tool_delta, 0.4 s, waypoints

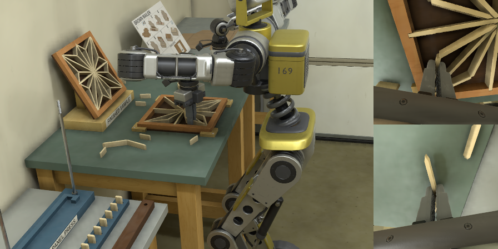R 92 789 2070, 0 100 0, -10 0 100, 5. L -33 784 1666, 1 100 0, 63 0 78, 5. Base. Camera 815, -3 43 90, 100 6 0

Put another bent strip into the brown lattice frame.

R501500463500500500495 L500500509500500500495 B500500500
